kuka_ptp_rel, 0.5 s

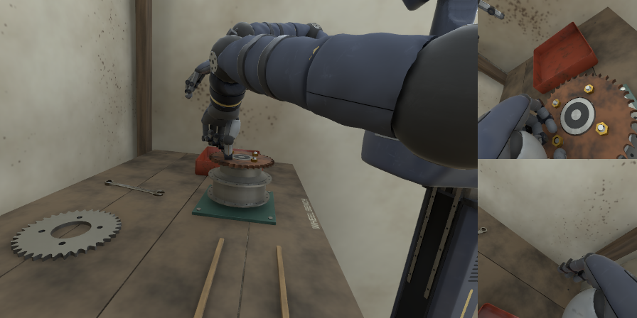R joints -25 135 28 104 98 -53 56, 563 -319 252, 0 0 -100, 98 -21 0, 96, tips 15 -12 123, 21 106 124, 4 106 125, -13 107 122, -28 104 102. L joints 83 27 -78 94 98 -65 -23, 506 -17 116, 0 0 -100, -6 100 0, 12, tips 17 -28 106, 18 -66 108, 6 -43 75, -10 -40 66, -21 -39 59. Torso joints 642. Base. Camera 546 513 246, -13 -96 -23, -99 11 8

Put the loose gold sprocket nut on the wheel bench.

L: GRIP(3.9)
L: SET_thumb({thumb_x 0.0, thumb_y -4.2, thumb_z -0.1})
L: SET_index({index_x 0.0, index_y 7.0, index_z 0.1})
